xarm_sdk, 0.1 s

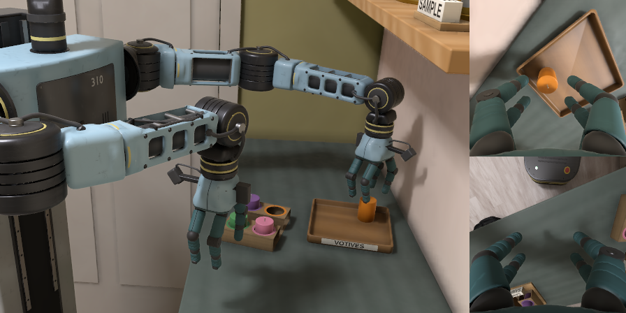R 427 -27 117, 0 2 -100, -7 100 2, 74, tips 19 -45 131, 19 45 131, -19 44 131, -19 -44 131. L 586 393 80, 0 0 -100, -37 -93 1, 55, tips 19 36 131, 19 -36 131, -19 -36 131, -19 35 131. Base. Camera 785 -687 593, -41 82 -39, 89 46 3
right.set_servo_cartesian([427.1, -27.2, 116.8, 179.1, 0.0, -176.1])
right.set_gripper_position(560)
right.move_thumb(18.6, -44.8, 130.6)
right.move_index(18.6, 45.0, 130.9)
right.move_middle(-18.6, 44.3, 130.8)
right.move_ring(-18.6, -44.2, 130.6)
left.set_servo_cartesian([585.7, 393.0, 80.3, 179.7, 0.2, -21.7])
left.set_gripper_position(420)
left.move_thumb(18.7, 35.9, 130.8)
left.move_index(18.6, -35.5, 131.1)
left.move_middle(-18.6, -35.8, 131.1)
left.move_ring(-18.6, 35.5, 131.1)
base.move(0.0, 0.0, 0.0)

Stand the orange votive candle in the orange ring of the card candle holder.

right.set_servo_cartesian([427.2, -27.4, 116.7, 179.0, 0.0, -176.1])
right.set_gripper_position(565)
right.move_thumb(18.6, -45.0, 130.6)
right.move_index(18.6, 45.5, 131.0)
right.move_middle(-18.6, 44.4, 130.7)
right.move_ring(-18.6, -44.6, 130.5)
left.set_servo_cartesian([585.8, 393.3, 75.5, 179.9, 0.1, -21.8])
left.set_gripper_position(406)
left.move_thumb(18.7, 32.9, 130.8)
left.move_index(18.6, -32.5, 131.1)
left.move_middle(-18.6, -32.7, 131.2)
left.move_ring(-18.6, 32.5, 131.1)
